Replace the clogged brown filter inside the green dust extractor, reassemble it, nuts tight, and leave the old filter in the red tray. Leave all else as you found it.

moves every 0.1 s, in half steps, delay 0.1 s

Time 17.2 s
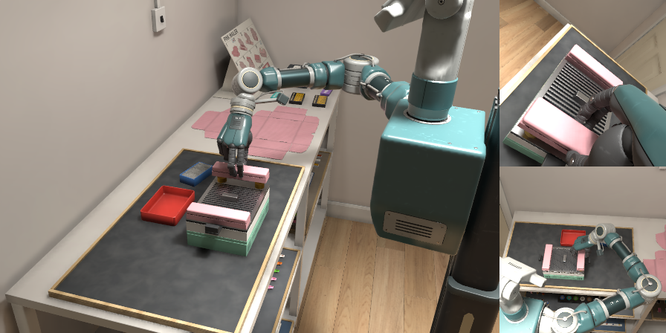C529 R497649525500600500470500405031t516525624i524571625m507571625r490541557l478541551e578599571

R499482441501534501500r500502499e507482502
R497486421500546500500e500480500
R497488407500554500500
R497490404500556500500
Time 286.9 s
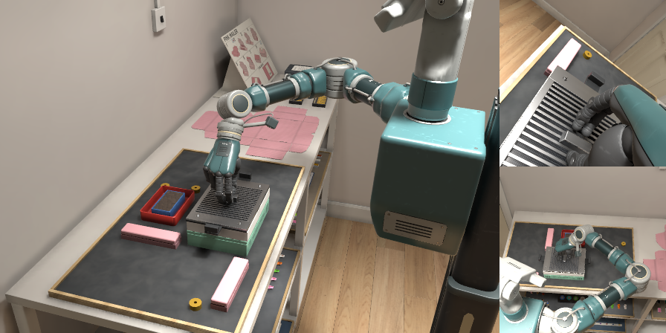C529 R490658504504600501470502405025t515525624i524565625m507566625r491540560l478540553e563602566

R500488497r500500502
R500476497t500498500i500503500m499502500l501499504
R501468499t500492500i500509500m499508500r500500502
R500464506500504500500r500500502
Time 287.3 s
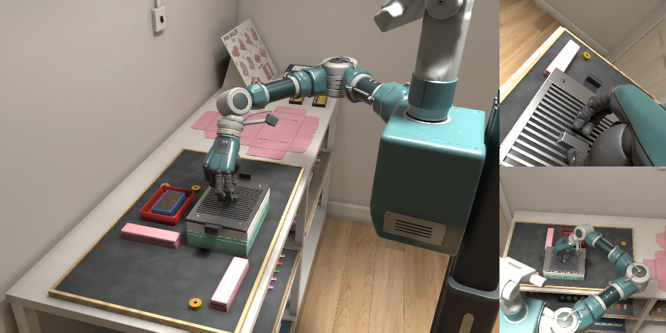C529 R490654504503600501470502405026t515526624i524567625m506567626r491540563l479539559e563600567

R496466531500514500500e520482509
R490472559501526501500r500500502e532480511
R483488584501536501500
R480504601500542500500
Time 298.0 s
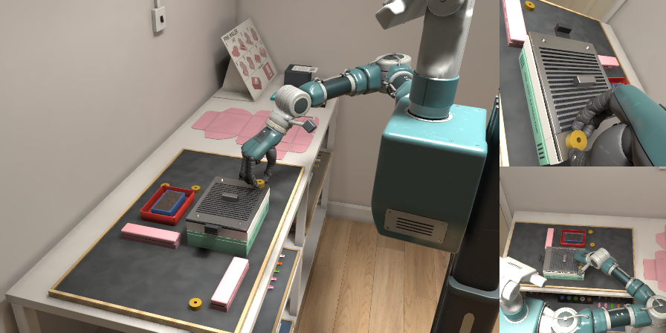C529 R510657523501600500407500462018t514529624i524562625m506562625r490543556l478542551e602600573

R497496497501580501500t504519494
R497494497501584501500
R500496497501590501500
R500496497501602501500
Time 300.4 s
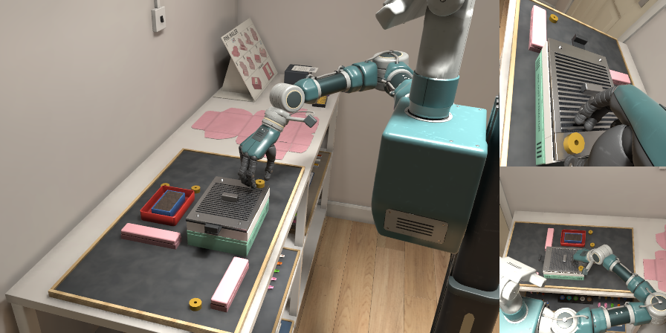C529 R509656522500600501436500423040t515519625i524574626m506574625r490540566l479539558e597598573

R503500497500402500500
R503502497499388499500t500504500i500496500m500497500l500500501
R501502499499382499500t500506500i500494500m500495500
R501502499501380499500i500493500m500495500
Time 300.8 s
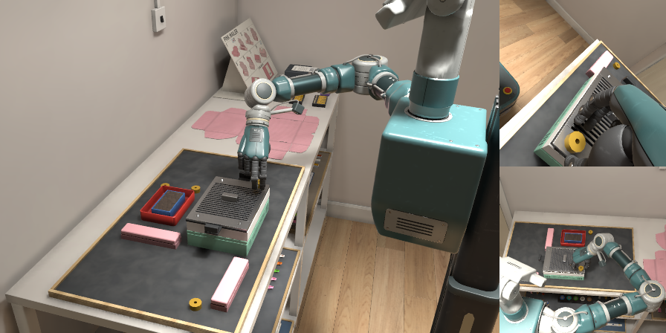C529 R510657522500600500499500400036t515521625i524572626m506573625r490540566l478539559e585601572

R503504497501378499500t500505500i500493500m500495500
R501504499501388499500t500505500i500493500m500495500e410500469
R501502499501430499500t500505500i500493500m500495500
R501500499503474500500t500505500m500495500
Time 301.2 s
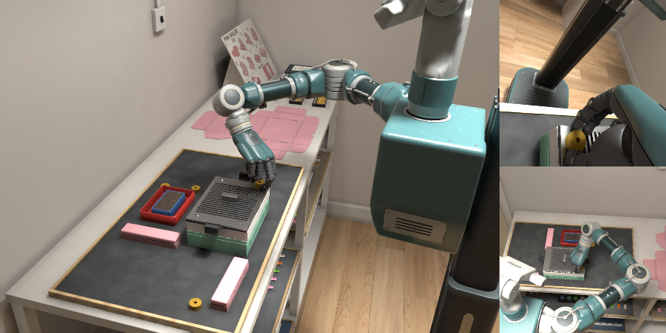C529 R509657522500600499573499432023t515527625i524564626m506566625r490540566l478539559e564603567

R503500500t500500499i499498499m500495500
Rm500495500
Rt501504499i499496499m500499499
Rt501511498i499492498m500497498r500500499l501500499
R500498497500528500500t502516497i499490498m500495498r500500497l501500497
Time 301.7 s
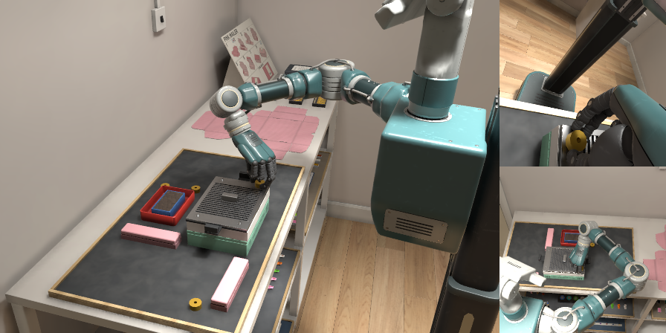C529 R510657522500600500577500436020t514527624i524562626m506562626r490540566l478539559e561602565

R500498497501574501500m500494498
R503498497501608501500r500500497l501500497e585498529
R503498497500618500500r500500497l501501497
R502498496499618501500t503515496i498490497m500494497
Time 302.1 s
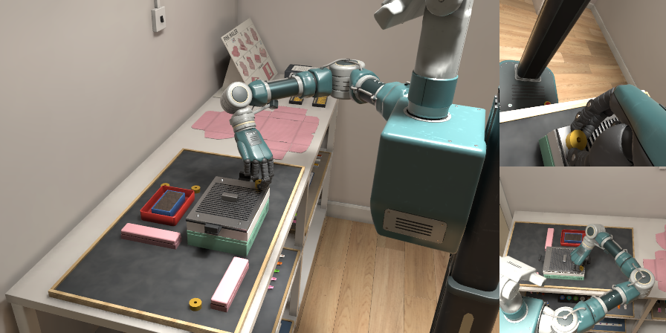C529 R510657522500600501539501408018t514529625i524561626m506562625r490540563l479539556e572603569

R500498494500620503500t504517495m500493497r500500497l500500498e601488514
R500498494501612501500t504519494i498489496m500492496r500500497l500500498
R500496494499596501500l500500498
R499496496499586501500r500501497l500501498
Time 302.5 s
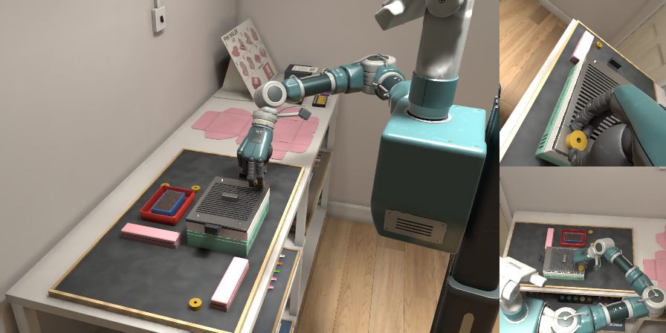C529 R510657522501600501446501416017t513529625i525560626m506562625r490540559l479540553e596600573

R499496496501582501500t505519494m499493497
R499496496501578501500
R497496497501576501500
R499496499501580501500r499501499l500501499
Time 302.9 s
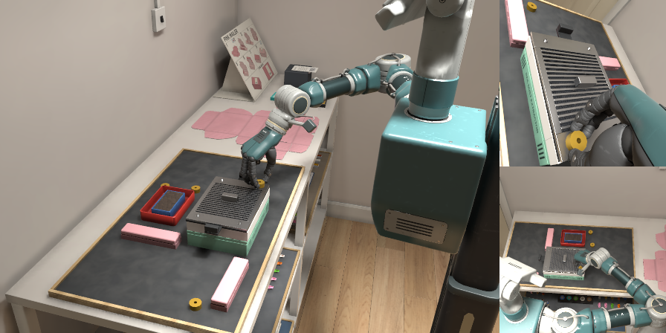C529 R509657522501600500408501461017t513529624i525560626m506561625r490541557l479541551e601600573

R499496499503584503500
R500496497503588503500
R500496497501598501500r500502499
R500496497501608501500
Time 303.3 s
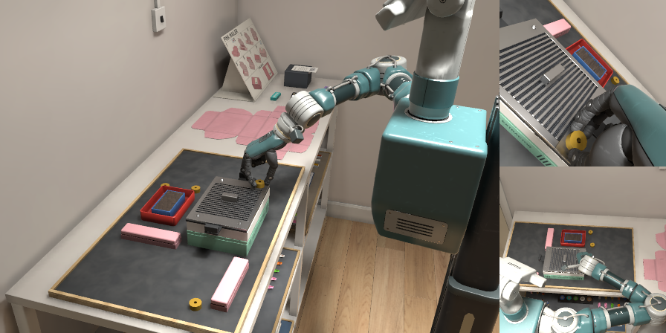C529 R510657523501600499403501524017t514529624i525561626m506561625r490542556l478541551e592603573

R502498496503614500500e372518481
R500498494503618500500
R500498494503594500500e396512469
R500498494503556500500t505517495i498491497m500493497e440494480
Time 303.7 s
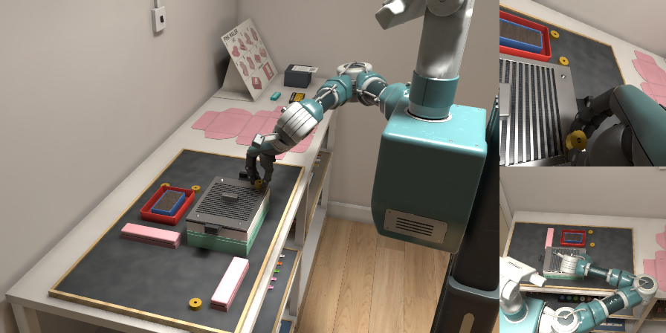C529 R510658522500600499453501588017t513529624i525561626m505562625r490543555l478542550e567607567

R500496497503518500500t503507499i499496499m500496499e478476494
R500494497503486497500t501499500i500500499m500499500e505464506
R500494497501448499500t501499500i500501500m500501500
R500492497501412499500t500498500i500501500m500501500
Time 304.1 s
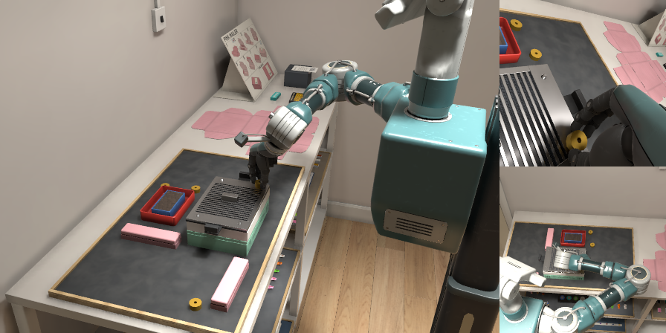C529 R510657522500600500457500590020t513528625i525562626m505563626r490543555l478542550e568601568

R501494499501394499500t500498499i500502500m500502499
R500496497500390500500t500497500i500504500m500503500
R499496499500394500500t500492500i499511500m500509500r500498504l501498502
R499496499500406500500t501493500i499511499m501509500l500498505
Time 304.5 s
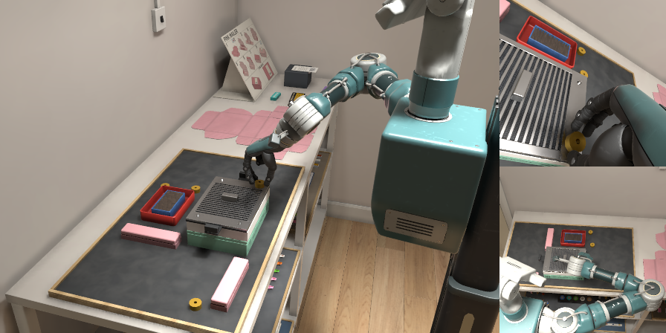C529 R510657522501600500406501534026t513525624i525565626m505566625r490543556l478541550e593599573

R497498497500414500500t501496500i499508499r500498507l500499504
R499500496500418500500t501499500i500503500r500500504l500499506
R500500497499422499500r500500502
R502500496497424500500r500500502l501500504
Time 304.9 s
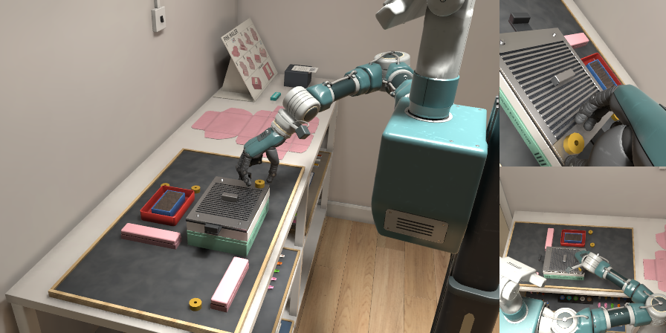C529 R509656522500600501402501478040t514519624i524575625m506574625r490541562l478539556e600598573

R504500496499422501500r500500502l501500502e489494503
R504500496500420500500r500500502
R502500496500418500500r500500502e462512500
R503502497500408500500
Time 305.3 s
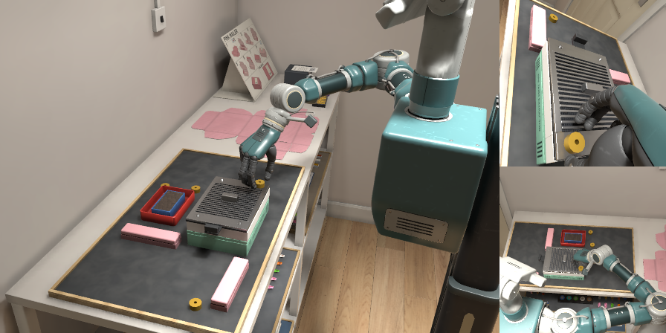C529 R509656522500600501436500423040t515519624i524575626m506574625r490541564l479539559e595598573

R504502499500394500500r500499501
R501500499500384500500t500505500i500494500m500495500r500499501
R500502497501380499500
R502504496501380499500t500505500i500493500m500495500
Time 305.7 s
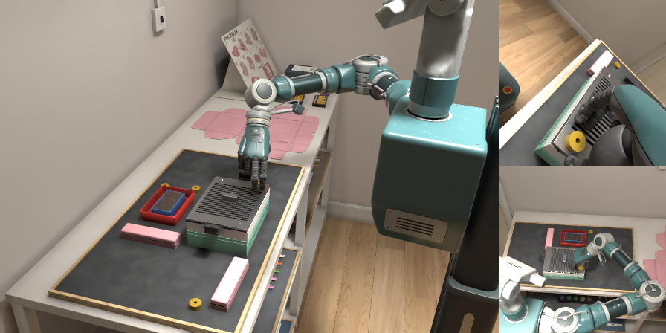C529 R509657522499600500511500401035t515521624i524572626m506572625r490540566l479539560e576602571

R503504497501380499500t500504500i500493500m500495500
R503502500501406499500t500504500i500494500m500495500e424500472
R501500499501454499500t500504500i499493499m500495500
Rt500504500i499493499m500495500
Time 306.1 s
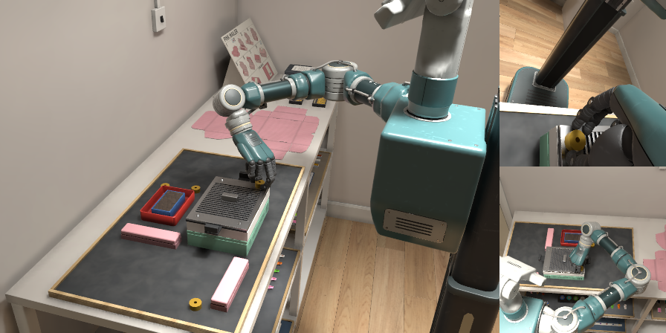C529 R510658522500600499573500432024t515526624i524564626m506566625r490540566l479539560e563603566

R503500500t501500500i499498499m500495500
Rt501500500m500495500
Rt501506499i500496499m500499499
R500500500501508499500t501513497i499493498m500497498r500500498l500501498
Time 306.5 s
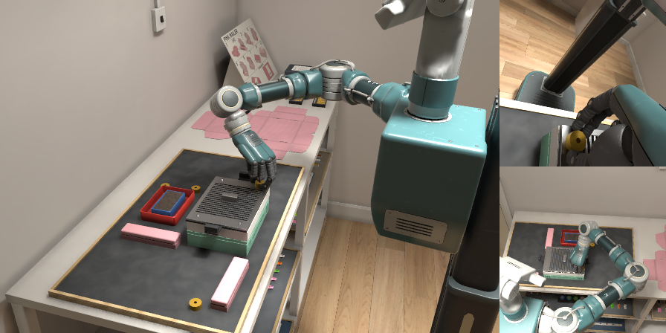C529 R510658522500600500576500435021t515527625i524563625m506562626r490540566l479539560e562603566

R500500500503548500500t502519495i499490498m499494497r500500497l501500497
R500498497501594501500t502513497i499492498m499494498l501500497e576500528
R503498497500616503500t502513496i498491497m500493497r500500497l501500497
R502498496500620500500t503515496i498490497m500493497r500500497
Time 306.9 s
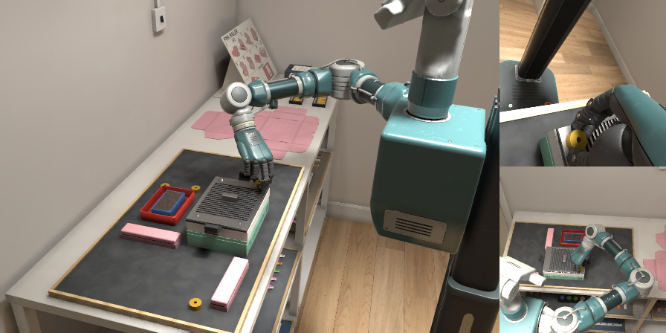C529 R510658522500600501529501404018t513529624i524562626m506562625r490540563l479539556e575603570

R502498496500620500500t503517495m500492497l500500498e603488519
R500498494500618503500t504517495r500500497l500500498
R500496494500606503500l500500498
R499496496499592501500r500501497l500501498
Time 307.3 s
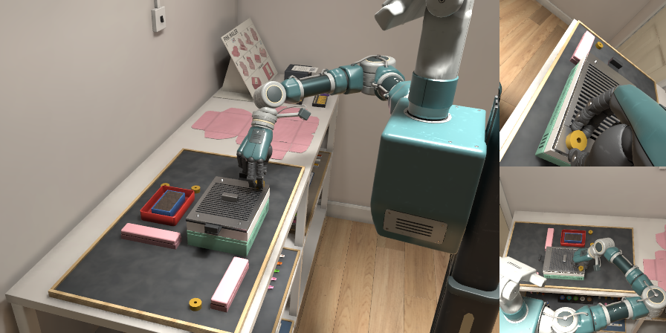C529 R510657522500600501447501415018t513529624i524561626m506562625r490540559l479539554e594601573

R499496496500584503500
R499496496501580501500
R497496497501578501500t503518495r500501499l500501499
R499496499501578501500
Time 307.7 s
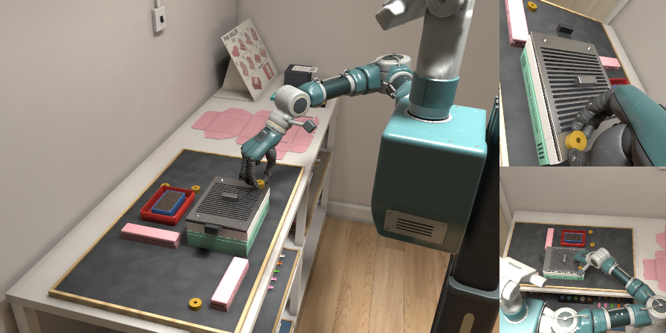C529 R509657523501600500408501461018t514528624i524561626m506561625r490541558l479540552e601600573

R500496497500580503500
R500496497500584503500r499501499l500501499
R500496497501590501500
R500498497501600501500
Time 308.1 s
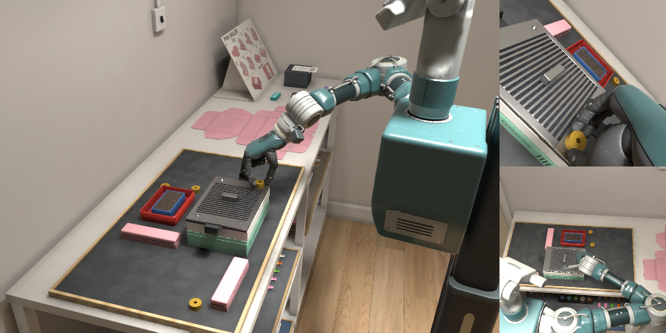C529 R510658523500600500403500523018t514528624i524561626m506561625r490542556l478542551e595603573

R502498496501610501500e387518488
R502498496500616500500
R500500494501610499500e374510468
R500498494501578499500e410492472
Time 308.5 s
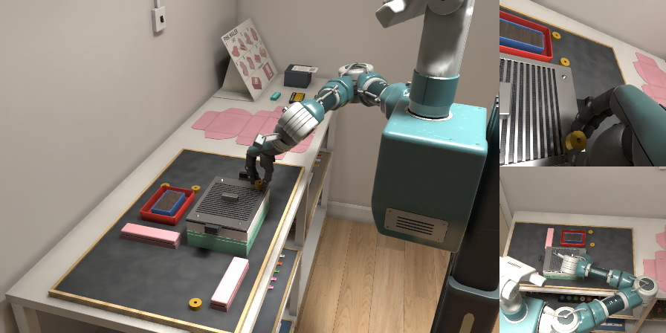C529 R510658523499600499451500587018t513529624i524561626m506562625r490542556l478542551e570607568

R500498494503540497500t503513497i499494498m500495498e451480483
R502496496501506499500t502503499i500498499m500498499e487466498
R500496497501474499500t501499500i500501500m500500499e521462511
R500494497500432497500t501498500i500501500m500501500
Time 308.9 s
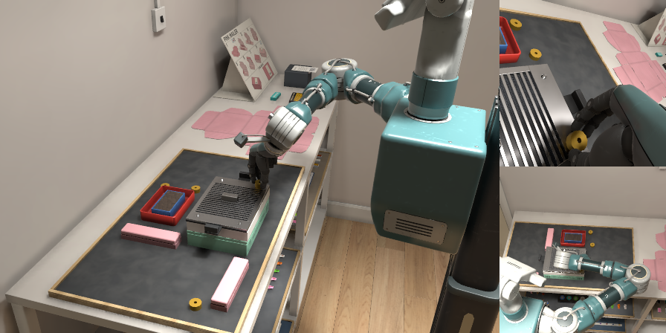C529 R510658523499600500462499593019t513528624i525562626m506563625r490542556l478542551e564602567

R500494497500402497500t500498500i500502500m500502500
R501496499500390500500t500498500i500503500m500502500
R501496499500390500500t500495500i500508500m500506500r500499502l500499501
R500498497500400500500t501491500i499511500m500510500r500500504l501498503
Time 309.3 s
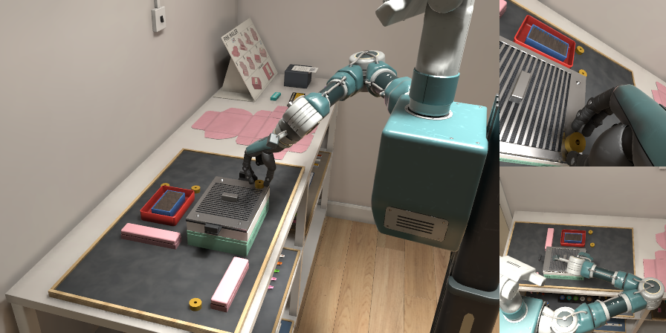C529 R509657523501600500411500546025t514525625i524564626m506565625r490542556l478542551e583598572

R499498496500410500500t501494500r500499503l501498506
R499498496499414499500t501498500r500499506l500500504
R500498497499418499500l500499502
R502498496499422501500r500500504l500500502
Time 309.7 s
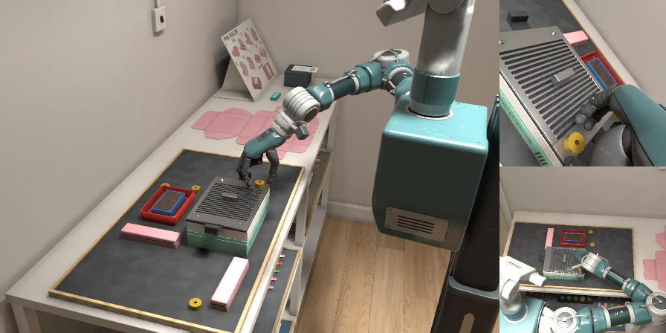C529 R509656522501600501404501472040t515519625i524574626m506574625r490540563l478540556e600597573

R503500494499424501500r500500502
R502500496499422501500r500500502
R502500496499418499500l500500502
R503500497499414499500e456522500
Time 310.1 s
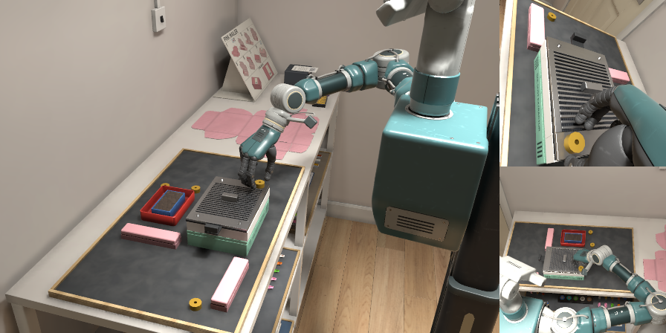C529 R509657522500600501435501424040t515519625i524575626m506574625r490540566l478540558e597597573

R503500497500402500500l501500501
R503500497500390500500t500503500i500497500m500498500l501499501
R501500499500382500500t500506500i500494500m500495500
R501504499500380500500m500495500
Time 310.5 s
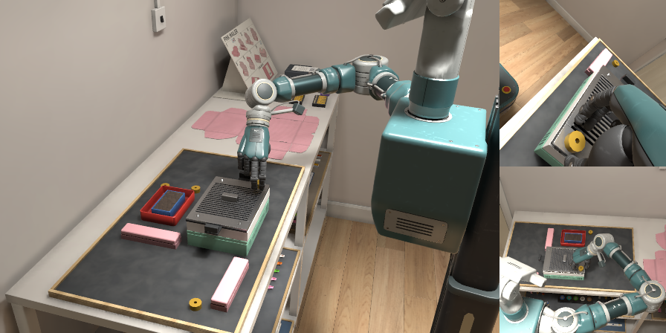C529 R510657522499600500509500400035t515522625i524572626m506572625r490540566l479539560e580602571

R501504499501380499500t500505500i500494500m500495500e396502472
R503504497501386499500t500505500i500494500m500495500
R501500499501424499500i500494500m500495500
R501500499t500502500i500494500m500495500
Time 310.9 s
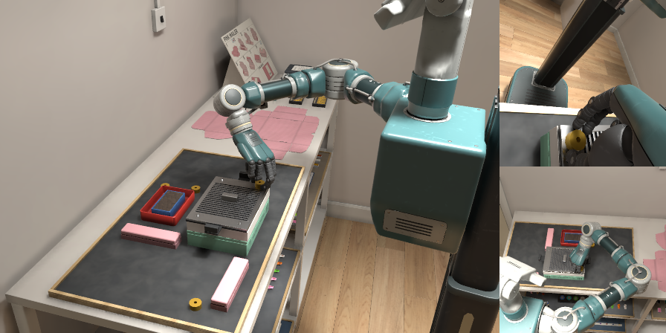C529 R509658522500600499575500434023t515527625i524565626m506566625r490540566l479539560e562603566

Rt500499500i500498500m500495500
R503500500503500500500i500499499m500495500
R501500499503504500500t500503499i500497499m500500499
R500500497503544500500t501509498i499494498m500497498r500500499l500500499e532494514
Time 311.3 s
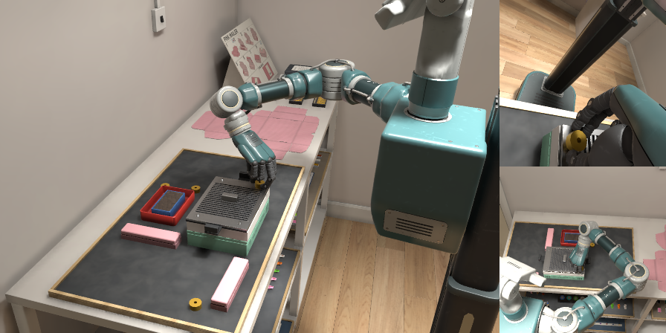C529 R510658522500600500576500435022t515526625i524563626m506563626r490540566l479539560e562603566

R500500497500592500500t501515496i499491498m500494497r500500497l501500497
R501498499500614500500t502517495i498490497m500492497
R503498497501618501500t503518495i498489497r500500497l501501497e604498526
R502496496501620501500r500500497l501500497
